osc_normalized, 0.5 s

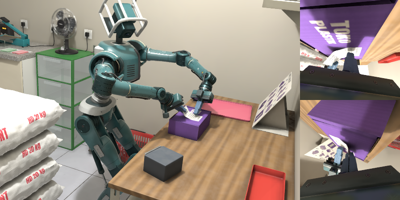R 458 -152 954, 53 65 -55, -78 12 -61, 0. L 524 -119 942, -14 -67 -73, 92 -36 16, 0. Base. Camera 690 -1715 1569, -24 91 -34, 96 28 8

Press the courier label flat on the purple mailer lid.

[-0.001, -0.001, 0.003, 0.000, 0.000, 0.000, 1.00, -0.001, -0.009, -0.049, 0.000, 0.000, 0.000, 0.98, 0.000, 0.000, 0.000]
